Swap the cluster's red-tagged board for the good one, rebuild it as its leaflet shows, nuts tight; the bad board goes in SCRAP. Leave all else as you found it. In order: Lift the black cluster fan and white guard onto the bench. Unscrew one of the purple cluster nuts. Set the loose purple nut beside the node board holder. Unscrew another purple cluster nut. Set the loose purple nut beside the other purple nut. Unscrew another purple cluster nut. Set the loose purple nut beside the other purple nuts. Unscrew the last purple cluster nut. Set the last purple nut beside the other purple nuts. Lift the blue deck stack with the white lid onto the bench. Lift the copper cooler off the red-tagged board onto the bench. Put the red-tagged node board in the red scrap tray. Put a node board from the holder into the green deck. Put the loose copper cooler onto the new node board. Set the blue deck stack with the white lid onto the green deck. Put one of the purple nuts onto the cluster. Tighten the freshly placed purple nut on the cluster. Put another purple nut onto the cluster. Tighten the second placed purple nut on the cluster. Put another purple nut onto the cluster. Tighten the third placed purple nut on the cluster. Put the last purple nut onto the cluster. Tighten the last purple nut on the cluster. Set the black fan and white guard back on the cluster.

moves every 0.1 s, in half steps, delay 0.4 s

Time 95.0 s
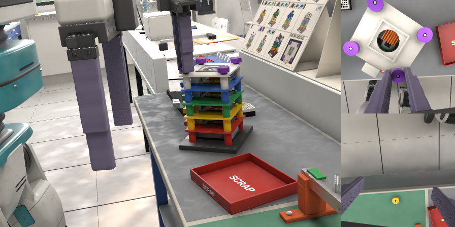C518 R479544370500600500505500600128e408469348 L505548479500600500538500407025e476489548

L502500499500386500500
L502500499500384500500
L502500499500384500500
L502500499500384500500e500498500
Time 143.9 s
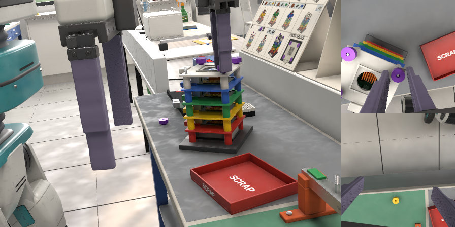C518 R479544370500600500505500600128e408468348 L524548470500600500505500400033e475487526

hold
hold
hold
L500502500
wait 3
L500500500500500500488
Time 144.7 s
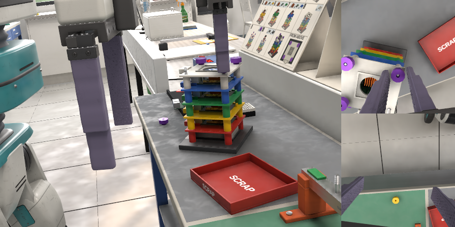C518 R479544370500600500505500600128e408468348 L524548470500600500494500400033e475487526

hold
hold
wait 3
L500500500500474500500
L500500500500428500500e500494500
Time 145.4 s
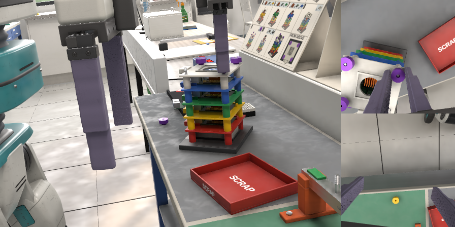C518 R479544370500600500505500600128e408468348 L524548470500600500494500400026e475488526

L500500500500396500500
L500500500500386500500
L500500500500384500500
L500500500500384500500e500494500
L500500500500384500500
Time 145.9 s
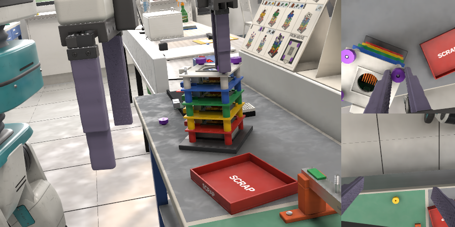C518 R479544370500600500505500600128e408468348 L524548470500600500519500402025e475487526

L500500500500384500500
L500500500500384500500
L498500501500384500500
L498500501501384502500e499496496
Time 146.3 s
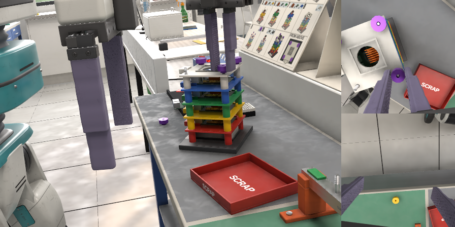C518 R480544370500600500505500600128e408468348 L524548470500600500587500451025e475487526

L498500501501384502500
L498500501500384500500
L498500501500384500500
L498500501500384500500e502496499
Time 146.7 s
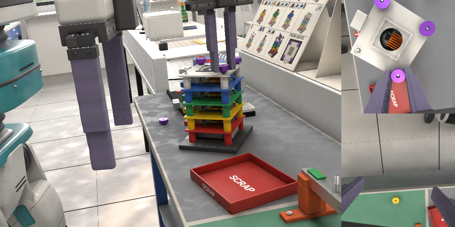C518 R480544370500600500505500600128e408468348 L524548470500600500593500536025e475488526

L498500501500386500500
L497500500500386500500
L497500500498384501500
L497500500498384501500e502494499
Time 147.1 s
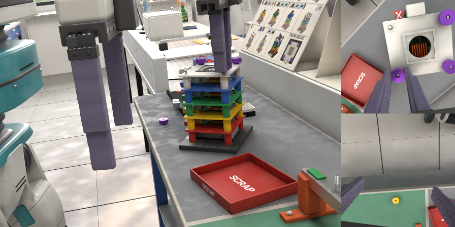C518 R480544370500600500505500600128e408468348 L524548470500600500533500595025e475487526

L499500498498384501500
L499500498500384500500
L499500498500384500500
L500500500500384500500
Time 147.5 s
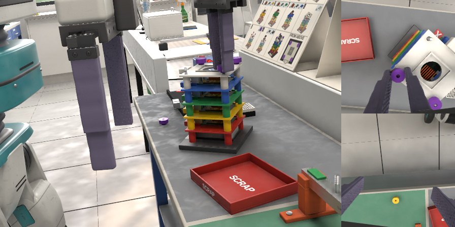C518 R480544370500600500505500600128e408468348 L524548470500600500449500586025e475487526

L500500500500384500500e498496504
L500498500500410500500
L500500500500458500500
L500500500500490500500
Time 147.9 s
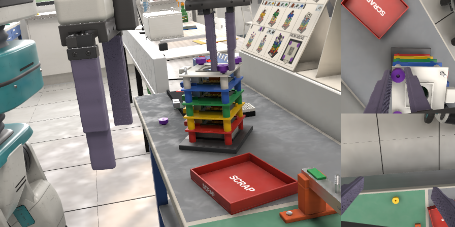C518 R479544370500600500505500600128e408468348 L524548470500600500401500516025e475487526

hold
hold
L500498500
L500496500
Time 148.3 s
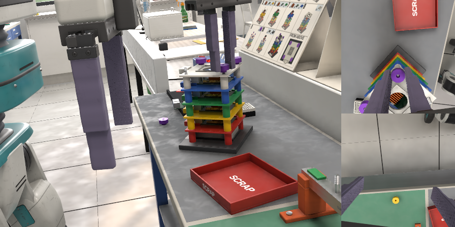C518 R480544370500600500505500600128e408468348 L524548470500600500411500455025e475486526

L500492500
L500492500
L500494500
hold
hold
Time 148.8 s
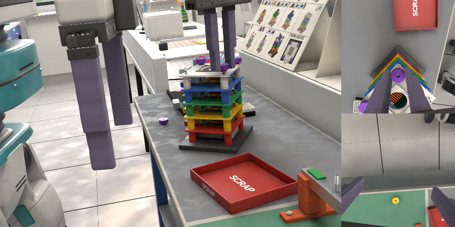C518 R479544370500600500505500600128e408468348 L524547470500600500411500455025e475486526

hold
L496478505500506500500
L489458516500520500500
L472464546500552500500
L455486573498584501500e507494610
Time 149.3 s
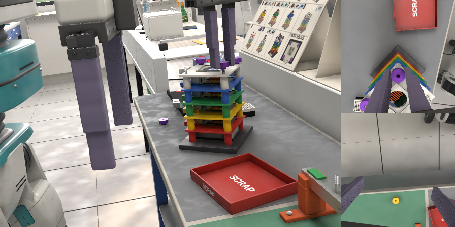C518 R479544370500600500505500600128e408468348 L524546470500600500411500455025e475486526

L446496588500600503500
L443496590501604502500
L441496589501606502500
L441500589502608503500e474508599
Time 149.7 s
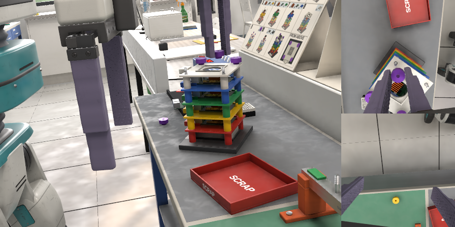C518 R479544369500600500505500600128e408468348 L521540474501600500404501473025e476483533

L445512586502608503500e470508590
L449524578502606503500
L454544569502606503500
L461560562502608503500
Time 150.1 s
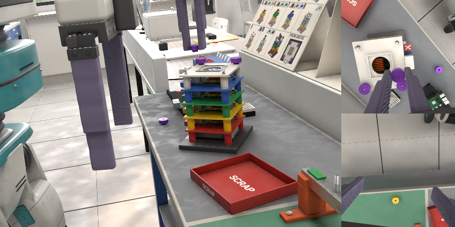C518 R479544369500600500505500600128e408468348 L510539493502600499412502548025e474484559

L466576555501608502500
L468584551500606500500e462534553
L469588548501606502500
L469588548503606500500
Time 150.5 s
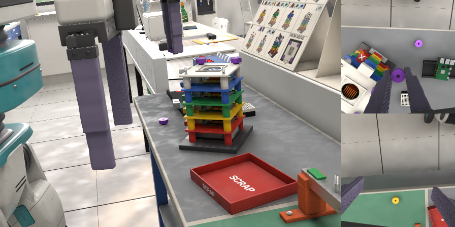C518 R479544370500600500505500600128e408468348 L499544511501600500474501597025e467488578

L469590548500606500500
L470590547500604500500
L478588537500582500500
L485586524500554500500e483524510
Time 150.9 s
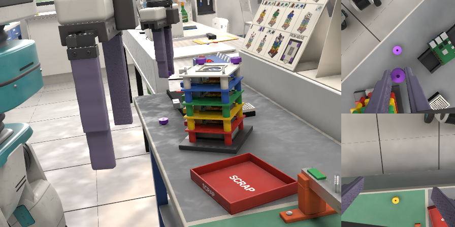C518 R479544370500600500505500600128e408468348 L492562522500600500552500586025e459497590

L494568512500526500500e492516503
L498544504499508498500
L500522500
hold
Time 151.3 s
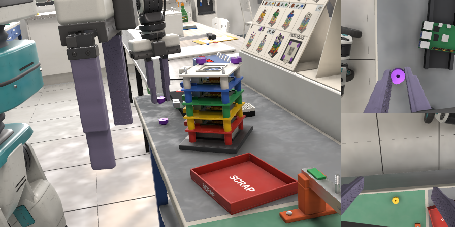C518 R479544370500600500505500600128e408468348 L486581532500600500596500529025e451504597

hold
hold
L502500499500500500514
L502500499500500500511
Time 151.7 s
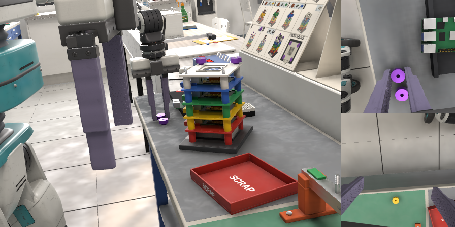C518 R479544370500600500505500600128e408468348 L485592533500600500598500517025e450507597

hold
L500500500
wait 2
L500490500500502500500
L502468499500504500500
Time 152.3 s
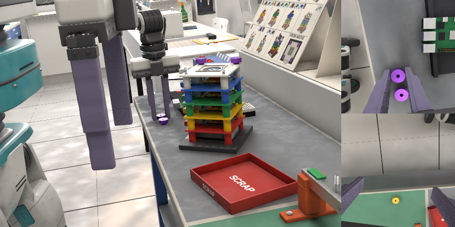C518 R479544370500600500505500600128e408468348 L485592533500600500598500518037e450507597

L510442493500514500500
L521420482500532500500
L534406472500552500500
L544400465503566500500
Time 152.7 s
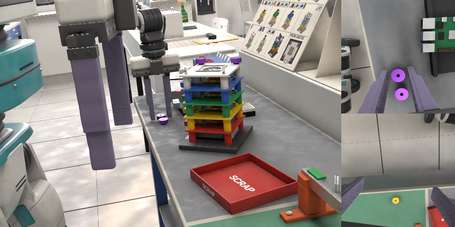C518 R480544370500600500505500600128e408468348 L485591533500600500599500517036e450507597

L547400460503572500500e547452455
L549400459500574500500
L549400459500574500500
L550402457500576500500
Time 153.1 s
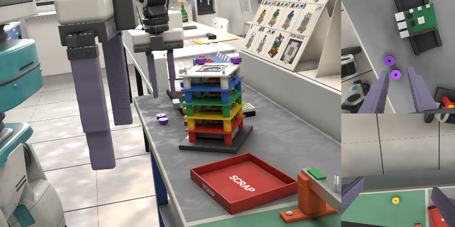C518 R479544370500600500505500600128e408468348 L491572529500600500599500487036e453501596

L557416453500580500500
L568438444500582500500
L576462438500582500500e540476410
L583488433499580498500e535484404
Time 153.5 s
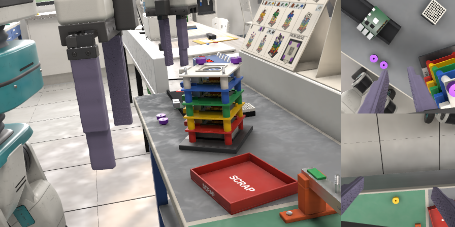C518 R479544370500600500505500600128e408468348 L501550519500600500577500436036e463491585

L583506433500576497500
L578512437500572497500
L567512445499560496500
L548510461499544496500
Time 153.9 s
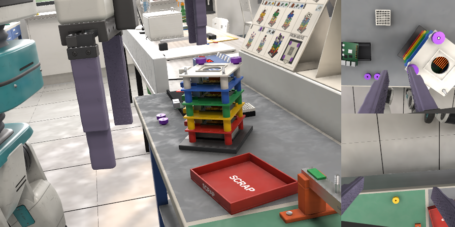C518 R480544370500600500505500600128e408468348 L516538507499600500526500404036e471484568

L532506479500526497500
L517504492500512497500
hold
hold
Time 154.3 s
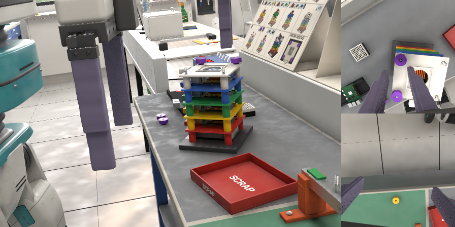C518 R480544369500600500505500600128e408468348 L531540493499600500478500402036e476484545

hold
hold
L502508499500518500497
L503516500500536500500
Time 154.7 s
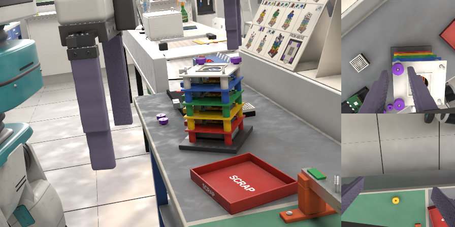C518 R479544370500600500505500600128e408468348 L534540492500600500469500405036e476484538

L500526500500528500507
L500530500500512500500
L500526500
L500518500
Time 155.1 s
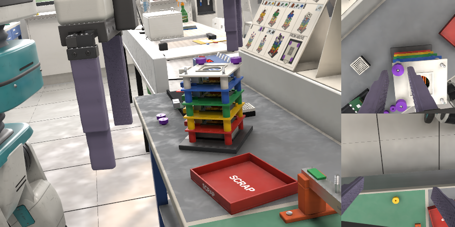C518 R479544370500600500505500600128e408468348 L534542491500600500461500408035e476484538

L500508500
hold
hold
hold
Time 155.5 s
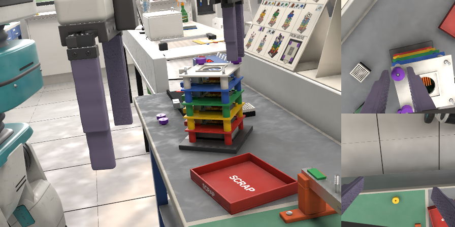C518 R479544370500600500505500600128e408468348 L534547491500600500452500412033e476487539

hold
L500500500500500500485
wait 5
L500500500500474500492
L500500500500426500500e498492501
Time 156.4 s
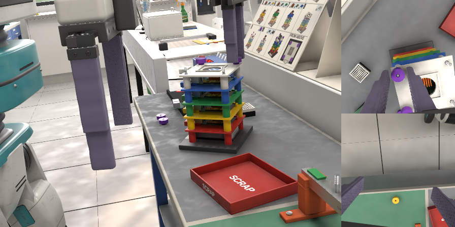C518 R479544370500600500505500600128e408468348 L534548492500600500452500412026e476488539

L500500500500392500500
L500500500499382498500
L500500500499380498500
L500500500500380500500
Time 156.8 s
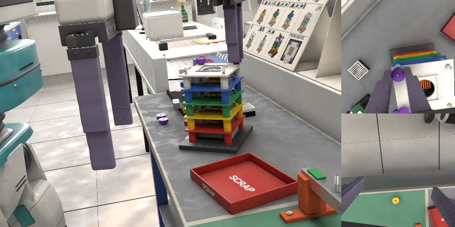C518 R479544370500600500505500600128e408468348 L534548492500600500466500406025e476488539

L500500500498382501500e498496501
L500500500500382500500
L500500500500380500500
L500500500500380500500
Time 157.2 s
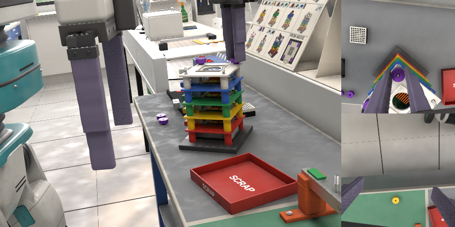C518 R479544370500600500505500600128e408469348 L534548492501600500551500414025e476488539

L500500500500382500500e498496501
L500500500500382500500
L500500500500382500500
L500500500500380500500
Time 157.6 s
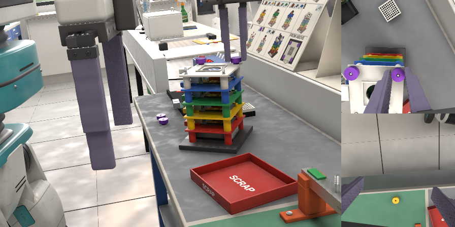C518 R479544370500600500505500600128e408469348 L534548491500600500599500487025e476488539

L500500500500380500500
L500500500500382500500e500496500
L500500500500382500500
L500500500500380500500
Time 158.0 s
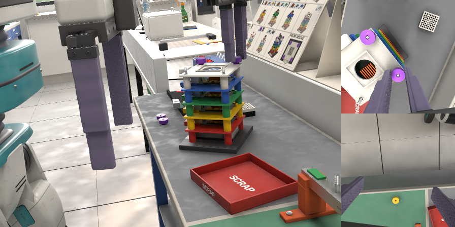C518 R480544370500600500505500600128e408468348 L534548492500600500573500569025e476487539

L500500500500380500500
L500500500500382500500e498496504
L500500500500382500500
L500500500500382500500
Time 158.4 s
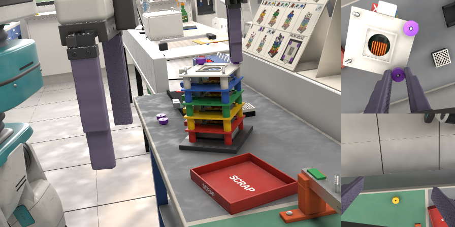C518 R479544370500600500505500600128e408468348 L534548492500600500491500600025e476487539

L500500500500380500500
L500500500500380500500e502496499
L500500500500382500500
L500500500500382500500
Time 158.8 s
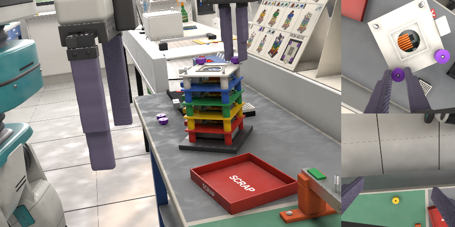C518 R479544370500600500505500600128e408468348 L534548492500600500417500555025e476487539

L500500500500408500500
L500500500500454500500
hold
hold
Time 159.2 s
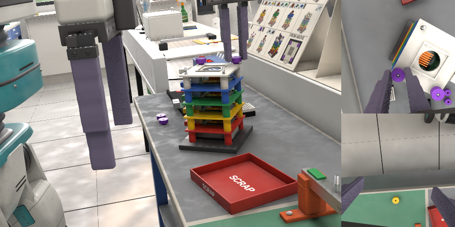C518 R479544370500600500505500600128e408468348 L534548492500600500405500470025e476487539

L500500500500502500515
L500500500500512500508
L500500500500552500500
L500500500500594500500e500492500
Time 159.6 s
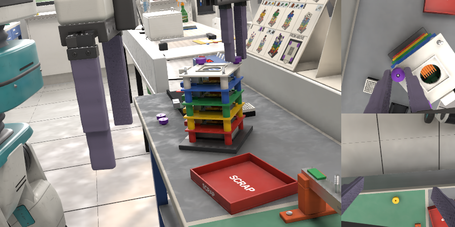C518 R479544370500600500505500600128e408468348 L534548492500600500419500442025e476488539

L500500500500612500500
L500500500500614500500
L500502500500616500500
L500500500500616500500
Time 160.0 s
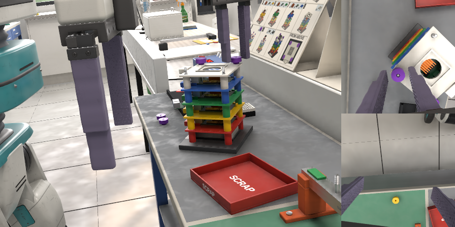C518 R479544370500600500505500600128e408468348 L534548492500600500406500465035e476488539

L500500500500614500500
L500500500500614500500e500492497
L500500500501616502500
L500500500500616500500
